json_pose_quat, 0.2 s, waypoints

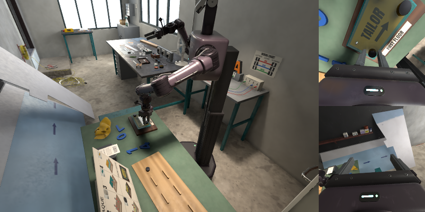R 451 -313 588, 93 23 -29, 23 -97 -2, 110. L 433 135 71, 0 0 -100, -60 -80 0, 34. Base. Camera 334 1091 878, 0 -82 -57, -100 -2 2
{"right": {"position": [0.451, -0.313, 0.588], "rotation": [0.078, -0.800, -0.087, -0.589], "gripper": 0.110}, "left": {"position": [0.433, 0.135, 0.071], "rotation": [0.000, -0.948, 0.319, 0.002], "gripper": 0.034}, "base": [0.000, 0.000, 0.000]}

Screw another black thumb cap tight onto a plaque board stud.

{"right": {"rotation": [0.077, -0.800, -0.087, -0.588]}, "left": {"rotation": [0.002, -0.996, 0.089, 0.002]}}
